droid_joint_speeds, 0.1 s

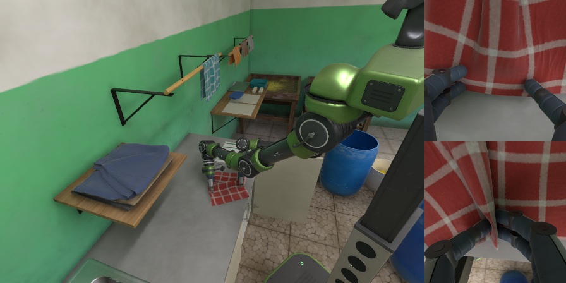R joints -32 30 54 39 -92 74, 509 137 927, 3 4 -100, 73 -69 0, 0, tips 0 -12 145, 12 5 146, -12 7 145. L joints 3 35 46 -23 -114 -41, 599 279 928, -2 -5 -100, -83 56 -1, 72, tips 0 45 146, 12 -42 147, -12 -45 146. Torso joints 784. Base. Camera -168 761 1838, 69 -46 -56, -58 -81 -5

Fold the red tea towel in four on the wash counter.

[0.00, 0.00, 0.00, 0.00, 0.00, 0.00, 1.00, 0.000, 0.000, 0.000, 0.000, 0.000, 0.000, 0.000, 0.000, 0.000, 0.00, 0.00, 0.00, 0.00, 0.00, 0.00, 0.52, 0.000, -0.058, -0.007, 0.000, 0.034, 0.000, 0.000, 0.058, -0.004, 0.000, 0.000, 0.000, 0.00]
